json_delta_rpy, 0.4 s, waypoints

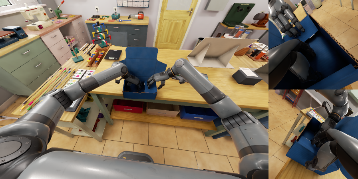R 569 -91 73, -1 16 -99, -4 99 16, 57, tips 17 15 124, 27 88 125, 6 90 125, -16 81 121. L 577 62 19, 0 0 -100, -9 100 0, 50, tips 17 -13 124, 27 -79 124, 6 -81 124, -16 -81 121. Base. Head 7 50. Camera 121 9 563, 64 7 -77, 11 -99 0

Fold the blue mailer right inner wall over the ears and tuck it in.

{"right": {"position": {"x": 7.1, "y": 3.5, "z": -17.3}, "rotation": {"roll": -5.4, "pitch": 0.1, "yaw": 0.9}, "grip": 0.47, "thumb": {"thumb_x": 0.0, "thumb_y": 14.2, "thumb_z": -0.1}, "index": {"index_x": 0.3, "index_y": 1.2, "index_z": 0.2}, "middle": {"middle_x": 0.0, "middle_y": 0.5, "middle_z": 0.4}, "ring": {"ring_x": -0.3, "ring_y": 4.8, "ring_z": 0.0}}, "left": {"position": {"x": -1.8, "y": 3.5, "z": -20.1}, "rotation": {"roll": 0.2, "pitch": 0.4, "yaw": -0.5}, "grip": 0.51, "thumb": {"thumb_x": -0.6, "thumb_y": -1.1, "thumb_z": -0.5}, "index": {"index_x": 0.1, "index_y": -0.4, "index_z": 0.1}, "middle": {"middle_x": 0.0, "middle_y": -0.1, "middle_z": 0.0}, "ring": {"ring_x": 0.4, "ring_y": 0.1, "ring_z": 0.0}}, "base": {"forward": -0.1, "left": 0.0, "turn_left": 0.0}}
